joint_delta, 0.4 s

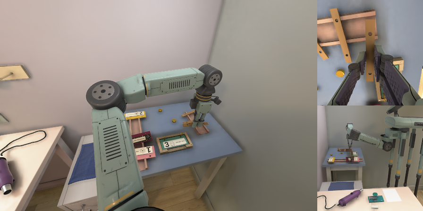R joints -17 109 82 103 70 92 9, 604 -296 80, 1 0 -100, -99 13 -1, 15. Torso joints 555. Base. Camera 241 -20 499, 78 -18 -60, -23 -97 0

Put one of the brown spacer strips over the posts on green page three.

R344503448619469504467493 B500500500
